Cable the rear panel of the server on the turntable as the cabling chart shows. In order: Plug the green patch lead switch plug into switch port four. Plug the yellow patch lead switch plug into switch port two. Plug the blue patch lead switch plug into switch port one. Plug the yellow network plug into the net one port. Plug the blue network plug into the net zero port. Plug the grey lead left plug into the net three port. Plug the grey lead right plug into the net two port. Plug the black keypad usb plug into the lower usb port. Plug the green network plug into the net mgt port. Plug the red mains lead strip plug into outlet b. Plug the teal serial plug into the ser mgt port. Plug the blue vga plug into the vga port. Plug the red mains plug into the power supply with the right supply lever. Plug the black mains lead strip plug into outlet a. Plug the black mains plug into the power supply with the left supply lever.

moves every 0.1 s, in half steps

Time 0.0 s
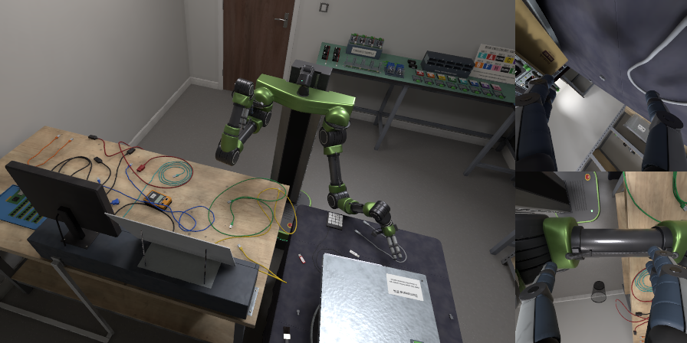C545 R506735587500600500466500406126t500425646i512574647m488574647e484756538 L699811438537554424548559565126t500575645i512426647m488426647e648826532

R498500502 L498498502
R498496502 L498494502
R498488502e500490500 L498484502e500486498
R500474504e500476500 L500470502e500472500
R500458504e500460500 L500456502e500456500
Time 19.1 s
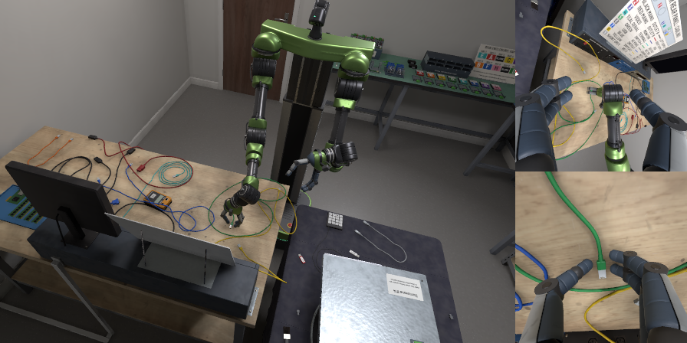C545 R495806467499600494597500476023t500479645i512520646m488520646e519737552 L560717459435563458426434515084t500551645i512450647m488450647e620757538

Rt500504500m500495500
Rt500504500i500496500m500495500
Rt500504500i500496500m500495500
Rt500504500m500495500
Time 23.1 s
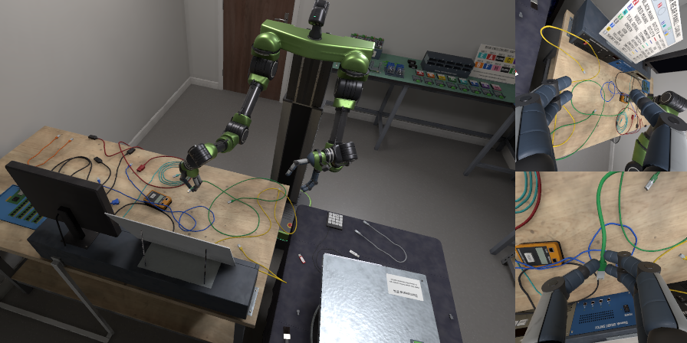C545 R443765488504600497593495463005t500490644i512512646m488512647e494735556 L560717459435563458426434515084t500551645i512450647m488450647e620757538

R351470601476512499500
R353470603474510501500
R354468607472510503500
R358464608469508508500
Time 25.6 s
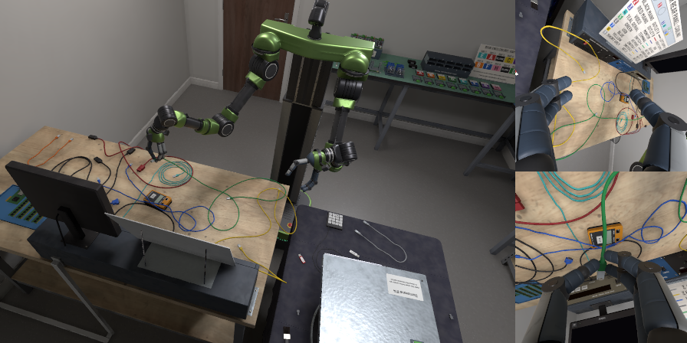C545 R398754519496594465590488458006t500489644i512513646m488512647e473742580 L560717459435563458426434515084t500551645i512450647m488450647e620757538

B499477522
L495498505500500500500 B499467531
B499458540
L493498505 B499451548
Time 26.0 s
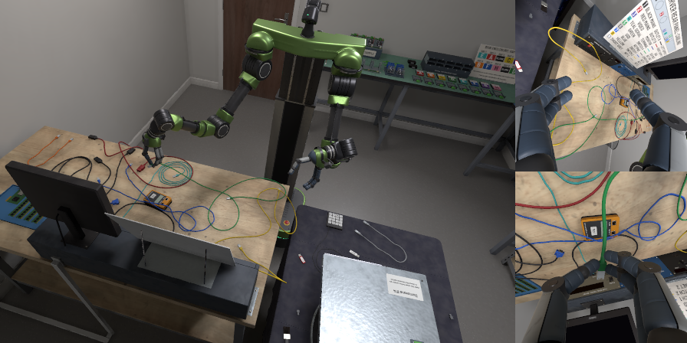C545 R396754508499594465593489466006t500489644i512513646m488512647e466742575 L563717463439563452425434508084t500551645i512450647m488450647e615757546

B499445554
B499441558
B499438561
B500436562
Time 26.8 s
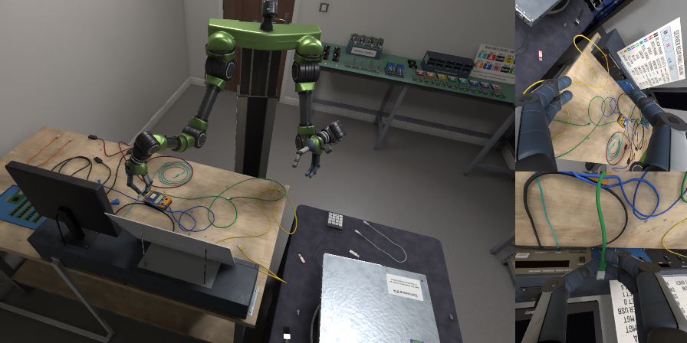C545 R396755462511594467599488500006t500489644i512513646m488512647e439742550 L568717478459563434427434482084t500551645i512450647m488450647e590757574

B499456543
B499465535
B499474526
B499484516
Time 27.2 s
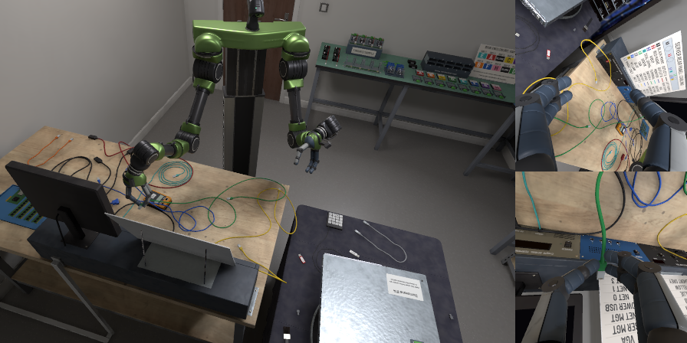C545 R400755449515594468599488511006t500489644i512513646m488512647e433742540 L569717482466563430429434474084t500551645i512450647m488450647e580757581

R504496503
hold
hold
hold
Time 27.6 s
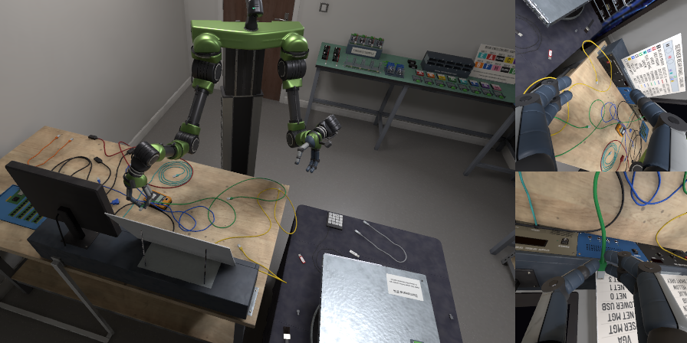C545 R401754447515594468599489512006t500489644i512513646m488512647e433742539 L570717483467563430430434473084t500551645i512450647m488450647e579757581

hold
L496498502
R500502502 L498502502
R502508504e502510498 L502510504e500510498
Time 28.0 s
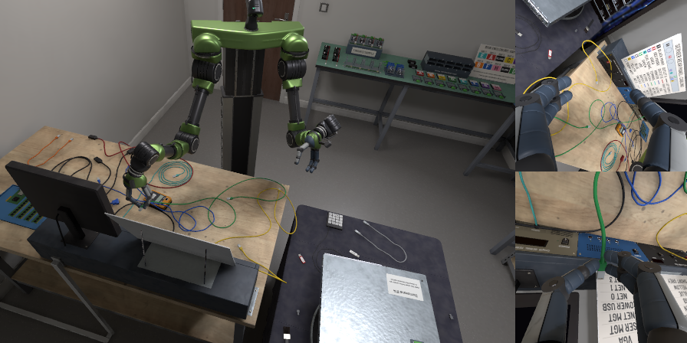C545 R400755447515594468599488512006t500489644i512513646m488512647e433742539 L570717483467563430429434474084t500551645i512450647m488450647e579757581

R504522503e502524498 L504524503e500524498
R502536504e500540498 L504540503e502540498
R502552502e502550498 L502552502e500552500
R500564502e502558502 L500566502e499558504
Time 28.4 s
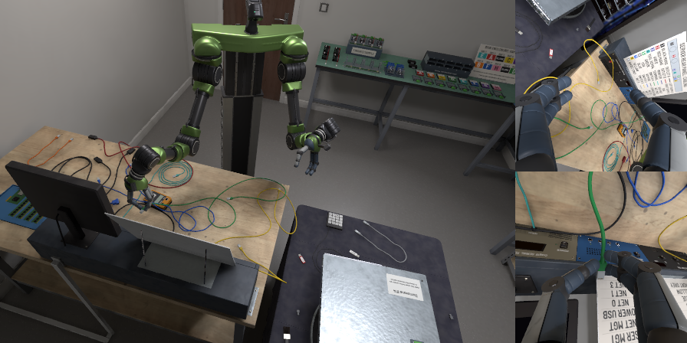C545 R401760448515594468599488512006t500489644i512513646m488512647e433748539 L570722483467563430430434474084t500551645i512450647m488450647e579762581

R500566502e502558502 L500566502e497560504
R500562502e502558500 L500564504e499558504
R500554504e500556498 L500556504e500556498
R500556504e500556498 L500558504e500558498
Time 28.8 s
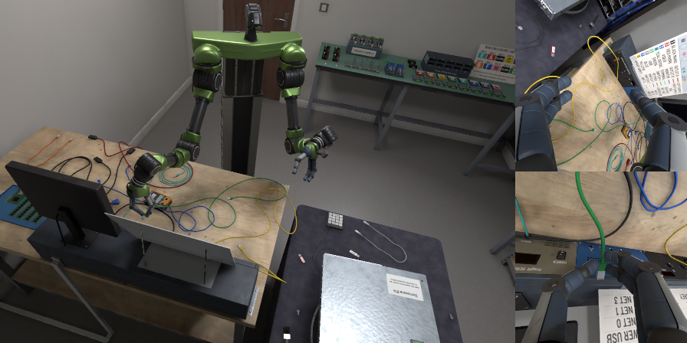C545 R401770447515594468599488512006t500489644i512513646m488512647e433757540 L570733483467563430429434474084t500551645i512450647m488450647e579771582

R502554504e500556498 L500554502e501556496
R502556502e502556498 L500556502e500556498
R502554502e502554498 L502556502e500556498
R500556502e500554498 L502556504e500556500
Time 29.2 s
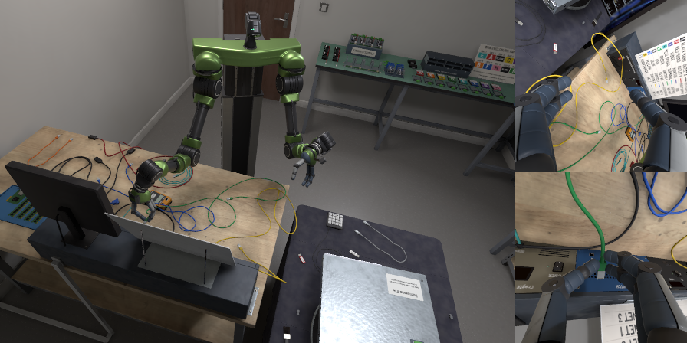C545 R401779447515594468599488512006t500489644i512512646m488512647e433766540 L570742483467563430429434474084t500551645i512450647m488450647e579780582

R500552502e500554498 L502552504e502554498
R500554502e500554498 L500554504e500554498
R500550502e500554498 L500552502e501554496
R500552502e500556498 L500556502e500556498
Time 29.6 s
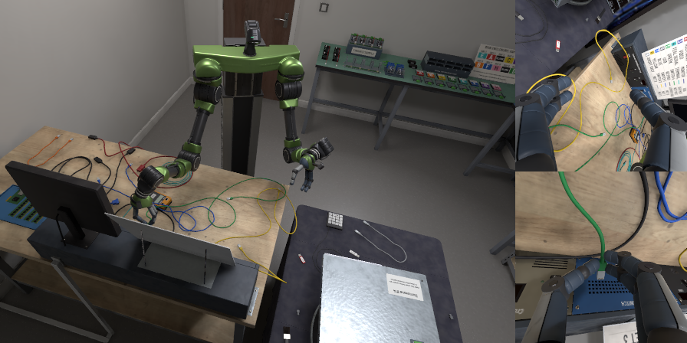C545 R401788447515594468599488512006t500489644i512512646m488512647e433775540 L570751483467563430429434474084t500551645i512450647m488450647e579789582

R500554502e500556498 L500556502e500556498
R502554504e500556498 L502554502e500556498
R502548504e500554496 L502548502e501552494
R502536504e499546494 L502536502e505546489
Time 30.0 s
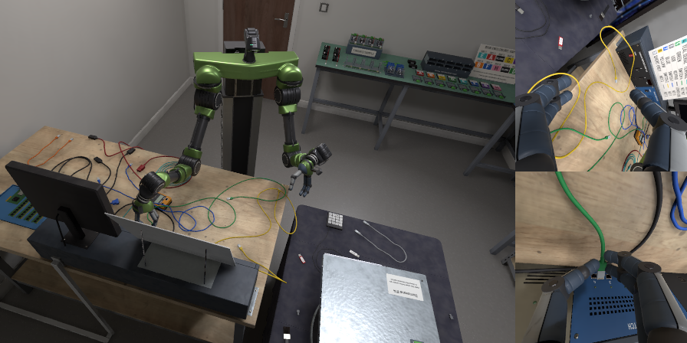C545 R401797447515594468599488512006t500489644i512512646m488512647e433784540 L570759483467563430430434474084t500551645i512450647m488450647e579798582

R500520502 L500522504
hold
hold
hold
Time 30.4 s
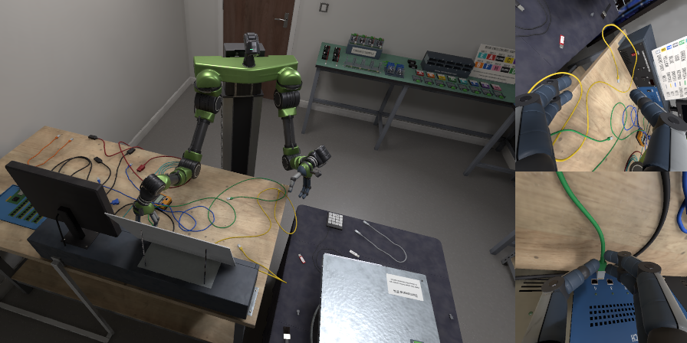C545 R401799447515594468599488512006t500489644i512512646m488512647e433787539 L570762483467563430430434474084t500551645i512450647m488450647e579802581

hold
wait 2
R502496502 L502496502
R502484502e502486498 L502484502e500486498
R502466502e500468498 L502466502e500468498
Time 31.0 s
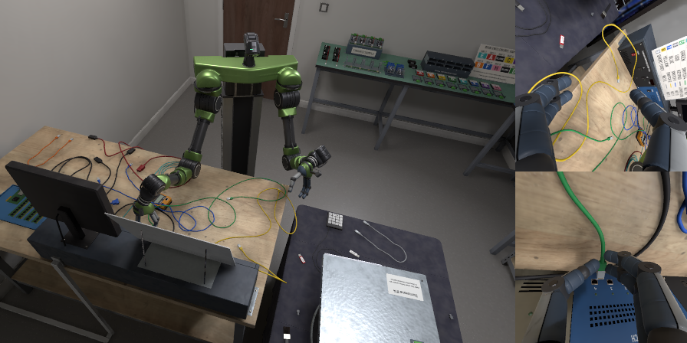C545 R401799447515594468599488512006t500489644i512512646m488512647e433787539 L570762483467563430430434474084t500551645i512450647m488450647e579801581

R500448502e500452498 L500450502e500452498
R500442504e500444498 L500442504e500444498
R500444504e500444500 L500446504e498444502
R500460504e502456500 L500460502e498458502
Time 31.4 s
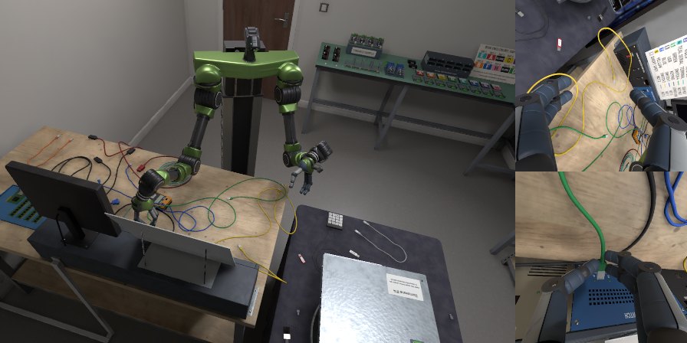C545 R401791447515594468599488512006t500489644i512512646m488512647e433779539 L570753483467563430429434474084t500551645i512450647m488450647e579794581

hold
L500492502
hold
hold
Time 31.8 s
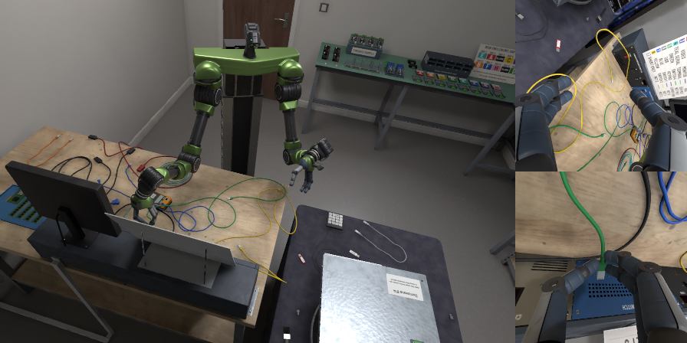C545 R401789448515594468599488512006t500489644i512512646m488512647e433776539 L570751483467563430430434473084t500551645i512450647m488450647e579791581

R505512526
R508528547498502500500
R508550547
R504560530
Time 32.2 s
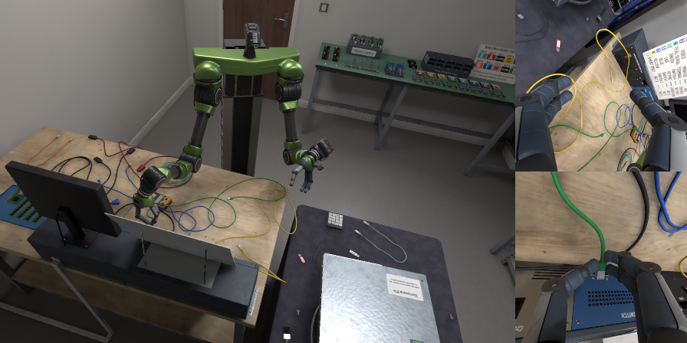C545 R401792452515594468599489511006t500489644i512512646m488512647e434781544 L570751483467563430429434474084t500551645i512450647m488450647e579791581

R498566502
R494566481
R492556471
R493544473
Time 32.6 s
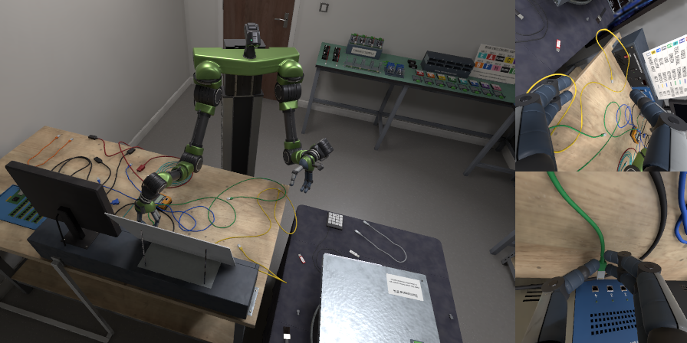C545 R401803451515594468599488511006t500489644i512512646m488512647e435783546 L570751483467563430430434474084t500551645i512450647m488450647e579791581

R496526482498500500500t500514494i500489496m500485494
Rt500512495i500490496m500486494
Ri500491496m500487494
hold
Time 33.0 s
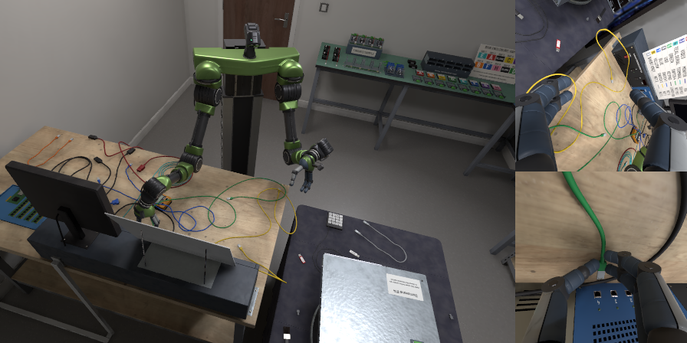C545 R400806448515593467599488511006t500489644i512512646m488512647e435782546 L570751483467563430429434474084t500551645i512450647m488450647e579791581

Rm500487495
hold
R500500500498500498500
R497500490487498494500
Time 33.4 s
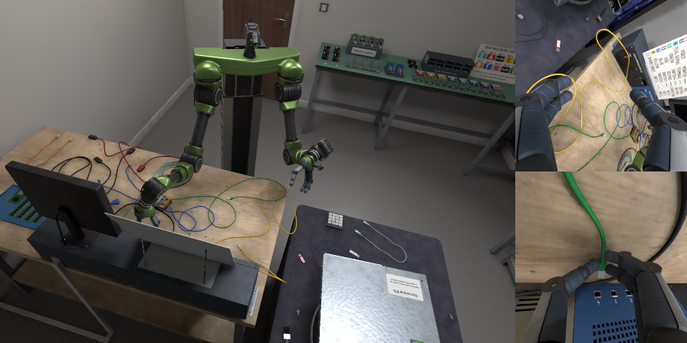C545 R400806448515593467599488511006t500489644i512512645m488512647e435782546 L570751483467563430430434474084t500551645i512450647m488450647e579791581

R493498479476496489500
R493498475472494485500t500513494i500490496m500486494
R493498477474494487500t500515493i500488496m500484493
R494498485483496490500t500512495i500491497m500487495
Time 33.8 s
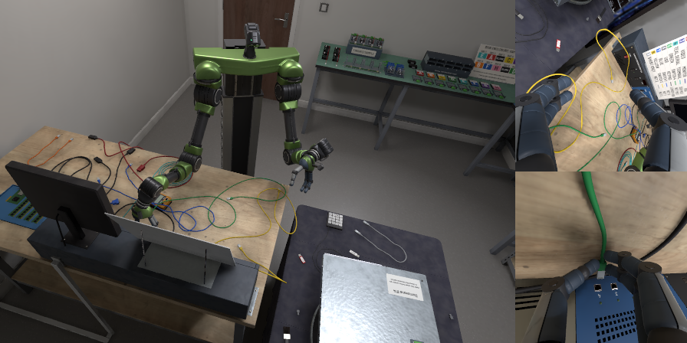C545 R399806445521588458598484515006t500489644i512512645m488512647e433783548 L570751483467563430430434474084t500551645i512450647m488450647e579791581

R499498492489498495500
R500498498
hold
hold
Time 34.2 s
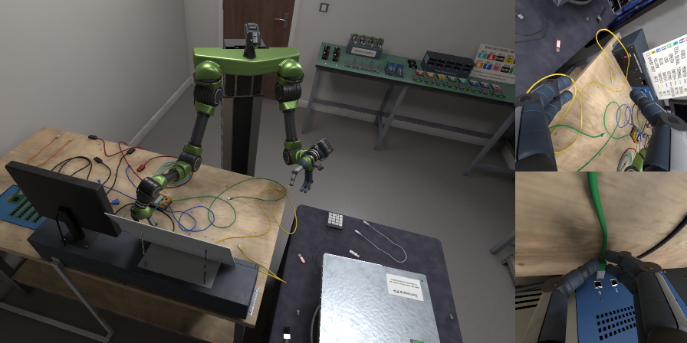C545 R399806443524585453597482517006t500489644i512512646m488512647e432784549 L570751483467563430430434474084t500551645i512450647m488450647e579791581

hold
R500496498
R501494494
R501492490
R501492488
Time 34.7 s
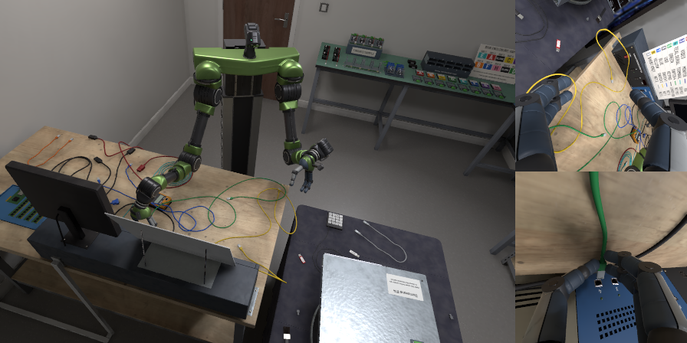C545 R399805442524585453597482517006t500489644i512512646m488512647e432783548 L570751483467563430429434474084t500551645i512450647m488450647e579791581

R500492486
R498490486
R499490488
R499492488500498500500
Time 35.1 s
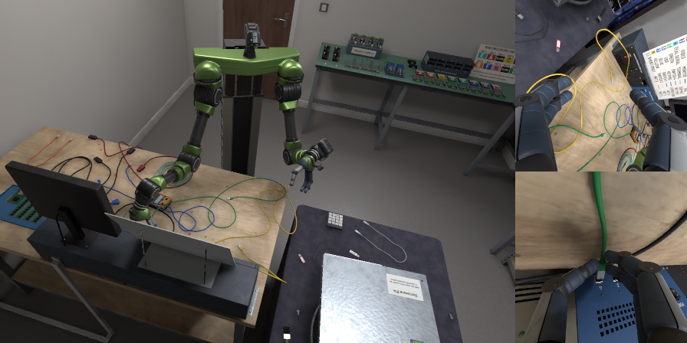C545 R399804440524585453597482517006t500489644i512513646m488512647e431781546 L570751483467563430429434474084t500551645i512450647m488450647e579791581

R501494490
hold
hold
hold
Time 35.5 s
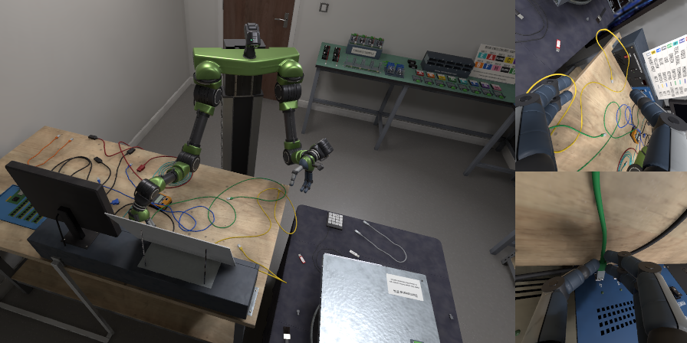C545 R399804438524585454597482518006t500489644i512513646m488512647e431780544 L570751483467563430429434474084t500551645i512450647m488450647e579791581

hold
R500492502506498503500
R500490500515496504500
R500488498521494504500
R502490498523494503500
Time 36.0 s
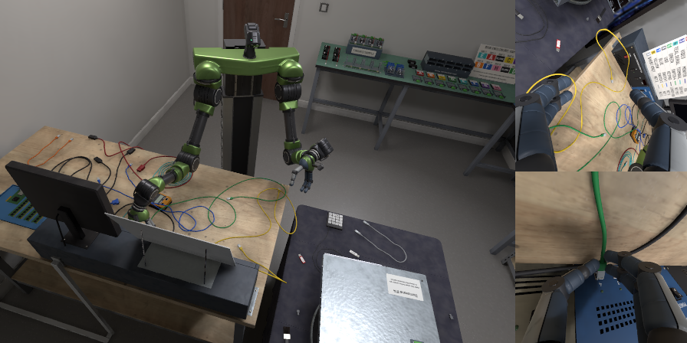C545 R399803438524588459597482518006t500489644i512513646m488512647e431778542 L570751483467563430429434474084t500551645i512450647m488450647e579791581

R501492496516494502500
R501496496
R501500496
hold
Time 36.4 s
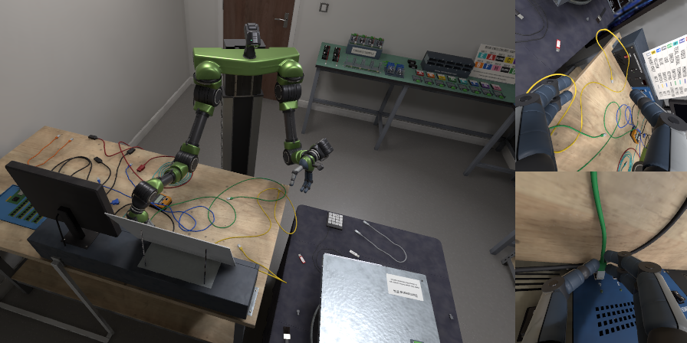C545 R399803437524591466596482520006t500489644i512513646m488512647e430774538 L570751483467563430429434474084t500551645i512450647m488450647e579791581

hold
hold
hold
R502498500
R502500498
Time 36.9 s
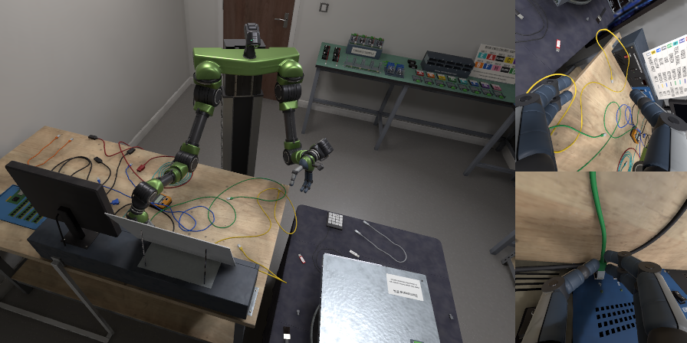C545 R399803437524591466596482520006t500489644i512513646m488512647e430774538 L570751483467563430429434474084t500551645i512450647m488450647e579791581

hold
hold
hold
R498498502t500514493i500488495m500484493
Rt500516492i500486494m500483492
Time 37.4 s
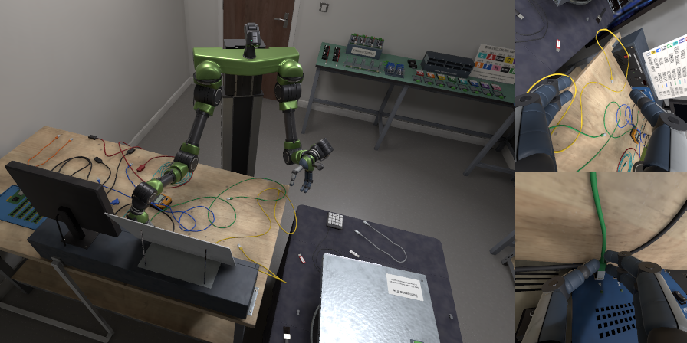C545 R399803437524591466596482520006t500490644i512513646m488512647e430774537 L570751483467563430429434474084t500551645i512450647m488450647e579791581

R496500502t500517492m500482492
R496502502500502500500t500517492i500486494
R496502502500510498500
R500502502501516496500t500514493i500488495m500484493
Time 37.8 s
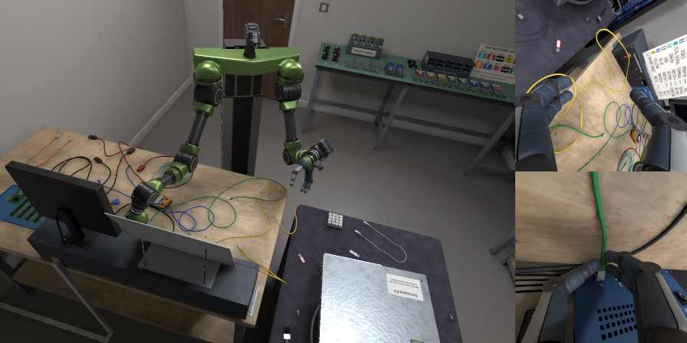C545 R398804437524591466597481518005t500490643i512512646m488512647e430774537 L570751483467563430430434474084t500551645i512450647m488450647e579791581

R504498500504522498500t500511495i500491496m500487494
R504496500506524499500t500513494i500489495m500485493
R506496497508520503500t500515493i500487495m500483493
R506496497511516507500t500517492i500486494m500481492
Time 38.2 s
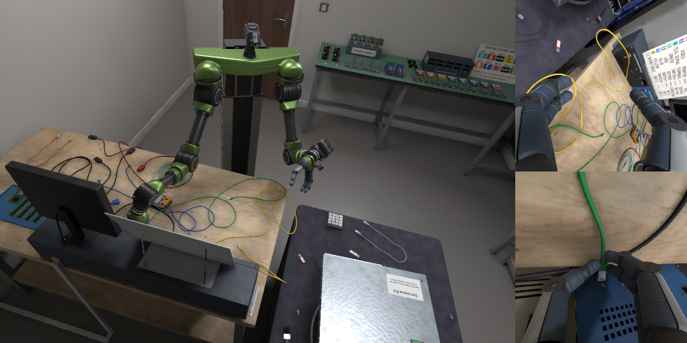C545 R399804437521592466598480507005t500490643i512513646m488513647e431772536 L570751483467563430430434474084t500551645i512450647m488450647e579791581

R505496495511512511500
R504494498514510512500
R501494496516506512500t500516492
R501492496517504510500
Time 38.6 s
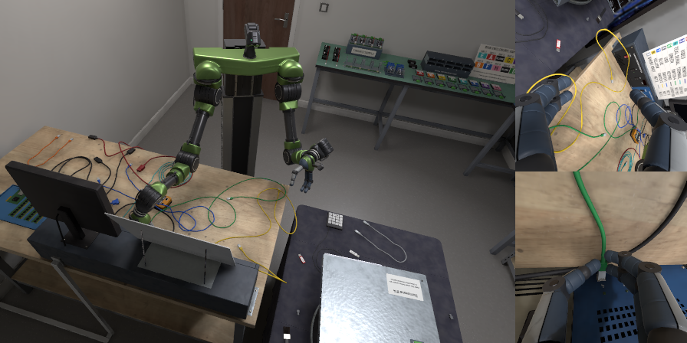C545 R399804436514595471599485500005t500491643i512513646m488513647e433770533 L570751483467563430430434474084t500551645i512450647m488450647e579791581

R499490494520502500500
R499488492519502490500
R497488492516502486500
R497486492510502487500
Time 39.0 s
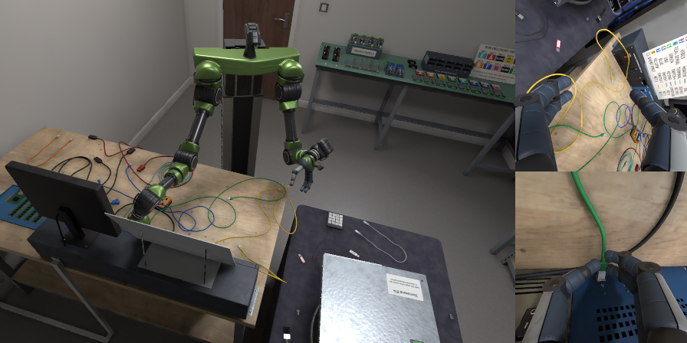C545 R399803436516597481599483498005t500491643i512513646m488513647e431762528 L570751483467563430430434474084t500551645i512450647m488450647e579791581

hold
R499492492501500494500
hold
hold
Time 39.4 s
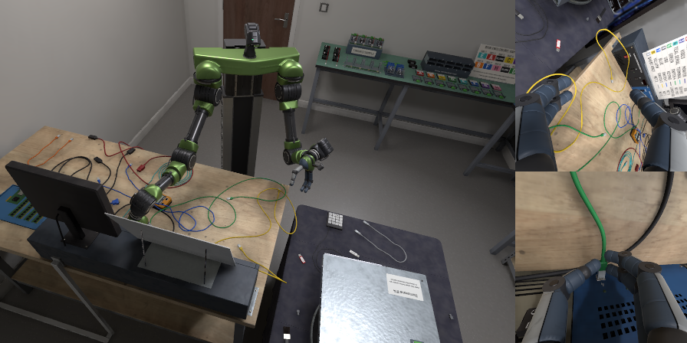C545 R399802436520597484598479497005t500491643i512513646m488513647e430759526 L570751483467563430430434474084t500551645i512450647m488450647e579791581

hold
hold
R500494498
R502494502
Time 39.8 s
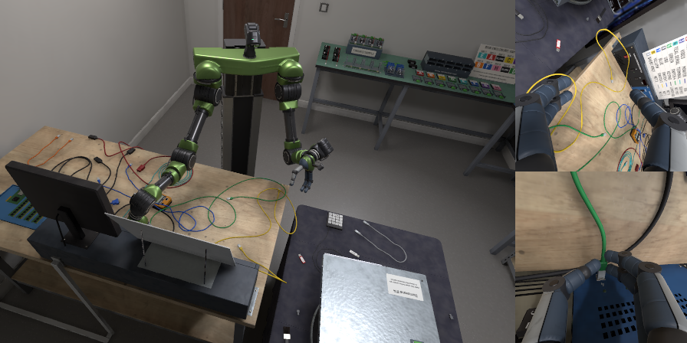C545 R399802436521597484598479497005t500491643i512513646m488513647e430759526 L570751483467563430430434474084t500551645i512450647m488450647e579791581

R502494504
R503496508496500500500
R501498510490494501500
R499500512482488502500 L502498504
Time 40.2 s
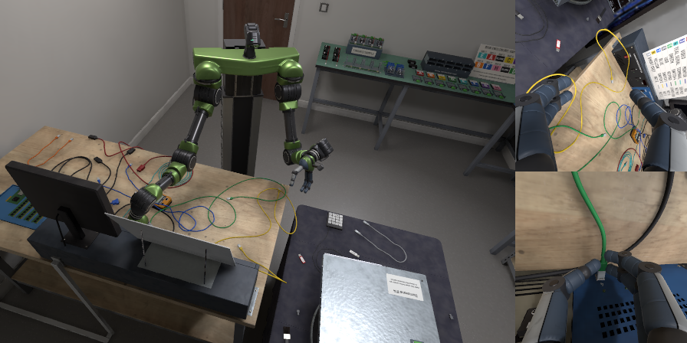C545 R399802436521596482598479499005t500491643i512513646m488513647e430762527 L570751483467563430429434473084t500551645i512450647m488450647e579791581

R499504512478482501500t500511495i500490496m500486494
R498506512474480501500
R495506511472478501500t500510495
R495508511474478501500
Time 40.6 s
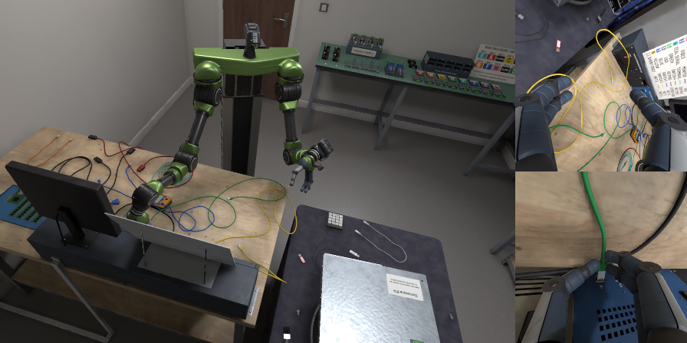C545 R399803438522593471597481512006t500490643i512513646m488513647e430770534 L570751483467563430430434474084t500551645i512450647m488450647e579791581

R497504508480484500500
hold
hold
hold
